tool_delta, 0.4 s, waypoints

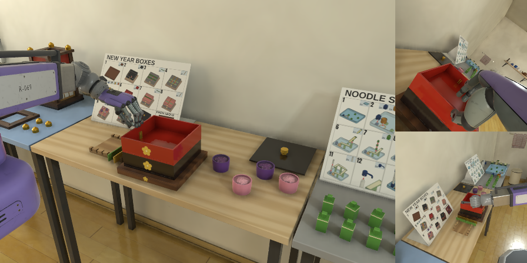R -210 468 991, 31 95 -6, 91 -31 -26, 26, tips 15 27 122, 21 69 123, 3 67 123, -13 68 120, -28 71 108. Base. Camera 619, 0 45 89, 100 0 0

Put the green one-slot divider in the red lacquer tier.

R500505484499500500501t500500500i500501500m500500500r500500500l500500500 B500500500
